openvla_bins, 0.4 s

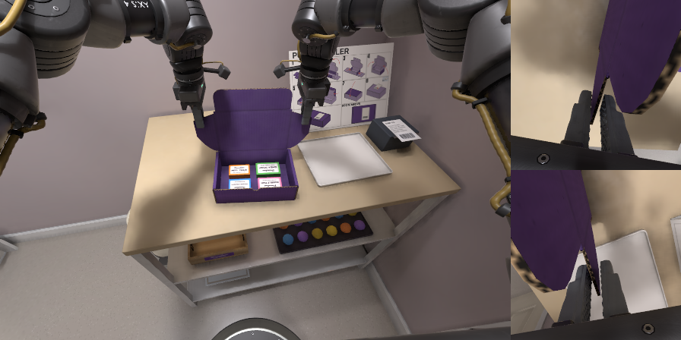R 144 -151 636, 1 67 75, -5 -74 67, 12. L -158 -139 624, 1 67 74, 5 74 -67, 11. Base. Head -4 49. Camera 1409, 0 -66 -75

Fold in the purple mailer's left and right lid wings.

128 130 130 129 128 128 0 128 129 130 128 127 129 0 128 128 128 128 128
